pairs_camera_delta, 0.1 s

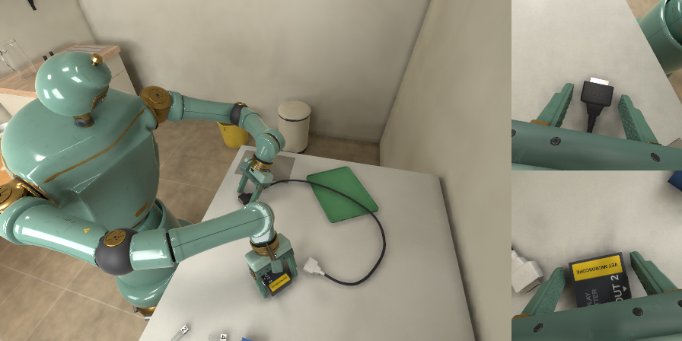R 61 294 685, 28 87 40, -84 43 -34, 87. L -33 87 894, -38 82 43, -56 -57 60, 61. Camera 718, -7 -69 -72

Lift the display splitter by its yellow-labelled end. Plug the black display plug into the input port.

R: position x=+1 y=+4 z=+2 rotation rx=+0.0 ry=+0.1 rz=-0.1 | L: position x=-1 y=+3 z=+2 rotation rx=+0.0 ry=+0.1 rz=-0.1
